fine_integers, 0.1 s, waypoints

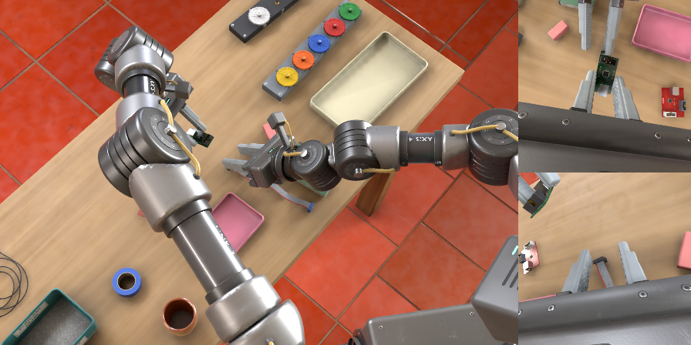R 568 276 28, 47 64 -61, 66 -71 -23, 38. L 596 353 97, -28 -52 -80, -76 63 -14, 24. Camera -38 358 1314, 40 -9 -91, -15 -99 2
56825,27621,2829,-23158,-7587,-9803,3809,59568,35279,9683,10428,-23691,5208,2380

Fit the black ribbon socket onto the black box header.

56789,27435,2429,-22877,-9196,-11612,3809,59572,35249,9617,10406,-23784,5189,10
